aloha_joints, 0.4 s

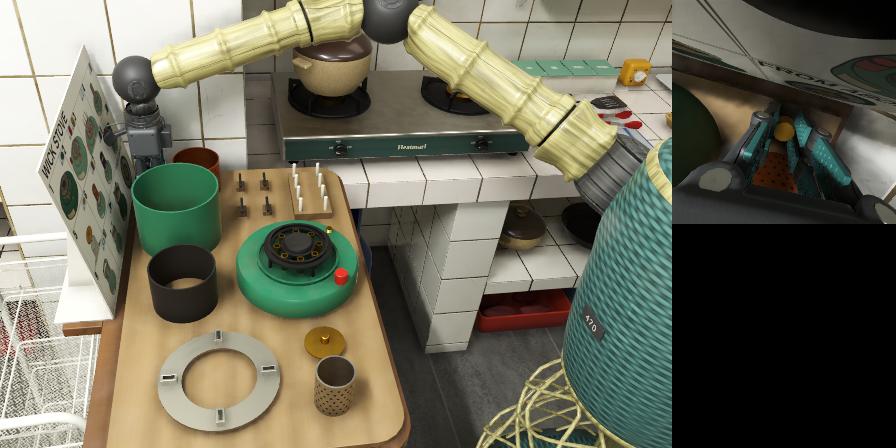R joints 120 39 37 63 -53 -74 9, 911 -501 32, 0 0 -100, -2 -100 0, 21. Torso joints 501. Camera 756 587 800, -16 -76 -63, -98 16 6
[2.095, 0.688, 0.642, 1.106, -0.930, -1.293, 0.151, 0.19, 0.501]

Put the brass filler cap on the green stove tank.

[2.104, 0.690, 0.660, 1.101, -0.939, -1.318, 0.144, 0.00, 0.501]
